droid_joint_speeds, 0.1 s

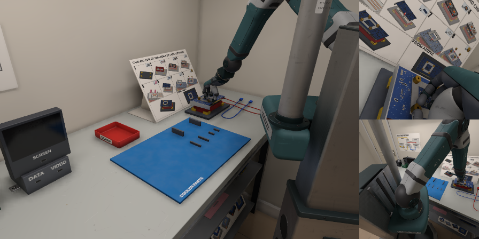R joints -39 43 110 -10 0, 494 371 67, 1 0 -100, 78 63 1, 2, tips 16 34 106, 18 58 108, 7 44 70. Torso joints 714. Base. Camera -591 344 478, 89 14 -43, 16 -99 2

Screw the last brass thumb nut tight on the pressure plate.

[0.01, 0.01, -0.01, 0.00, 0.00, 0.93, -0.003, -0.015, 0.004, -0.005, 0.015, 0.004, 0.000, 0.000, 0.000, 0.000, 0.000, 0.000, 0.00]
